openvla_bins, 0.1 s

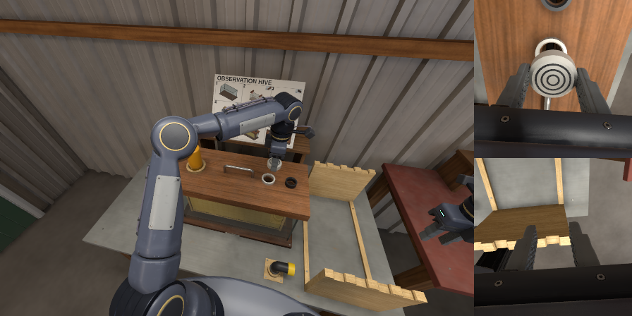R 527 212 482, 0 71 71, 97 17 -17, 36. L 138 17 665, 0 71 70, -24 68 -69, 50. Base. Camera 892, 0 -71 -71

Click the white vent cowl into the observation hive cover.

128 128 128 128 128 128 83 129 128 128 128 128 128 94 128 128 128
